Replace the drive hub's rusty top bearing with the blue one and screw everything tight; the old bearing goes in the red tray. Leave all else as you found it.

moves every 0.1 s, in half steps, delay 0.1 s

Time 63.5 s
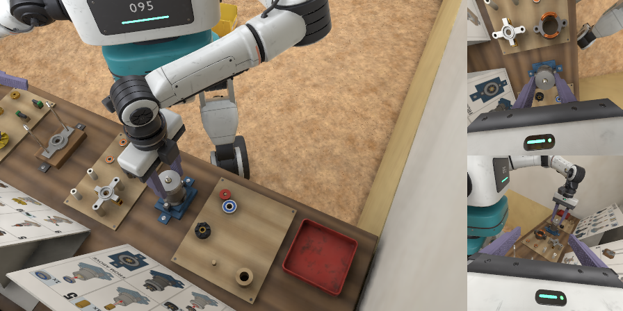C558 R385641369593536493497489401128e315661434 L458676343500600500532500595049e523600380

L500500500502392501500
L500500500501394498500
L500500500502394501500e489476508
L500500500502394501500
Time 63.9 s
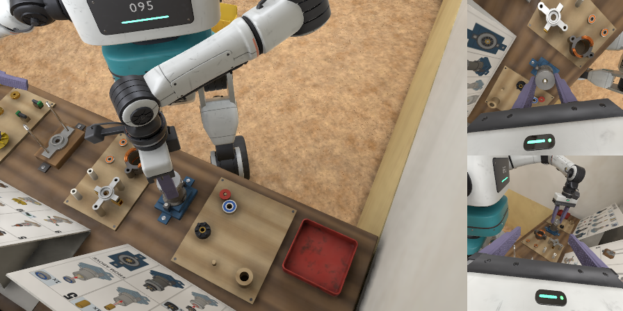C558 R385641369593536493497489401128e315661434 L458676343500600500452500588049e521595382

L500500500500394500500
L500500500500394500500
L500500500500394500500
L500500500500394500500e485474510
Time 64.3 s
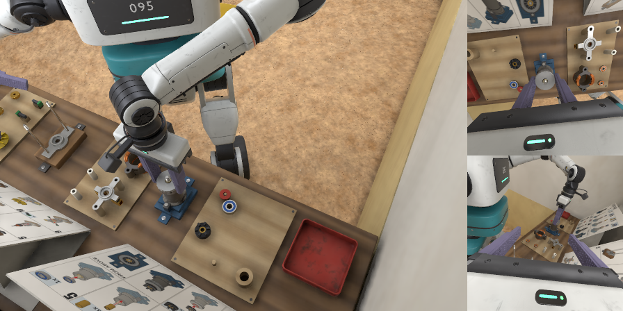C558 R385641369593536493497489401128e315661434 L458676343500600500403500526049e519591384

L500500500500394500500
L500500500500394500500
L500500500500392500500
L500500500500392500500
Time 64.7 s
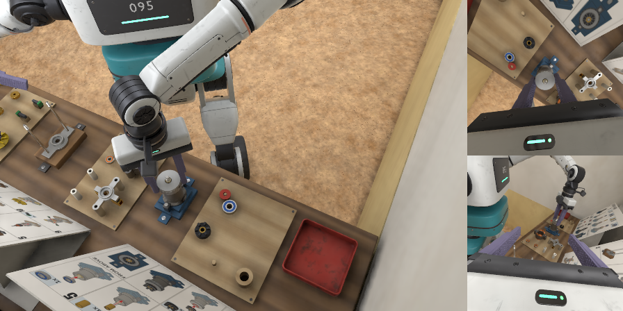C558 R385641369593536493497489401128e315661434 L458676343500600500415500447049e515585386

L500500500500394500500e473472515
L500500500501394498500
L500502500501402498500
L500502500500440500500
